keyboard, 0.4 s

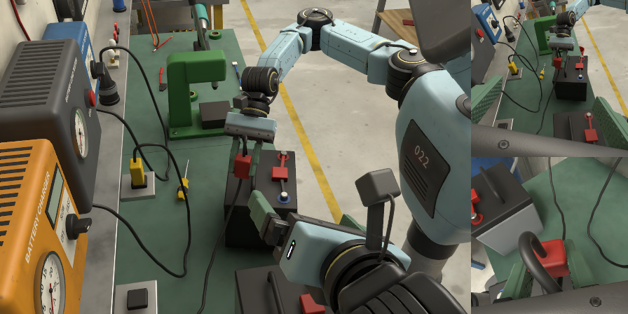R 17 651 680, -20 64 -74, -97 0 26, 35. L 80 374 315, -20 42 89, 92 38 3, 110. Camera 920, 0 67 74, 100 0 0

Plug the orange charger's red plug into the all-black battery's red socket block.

R> d64 f20 w52 q9 x34
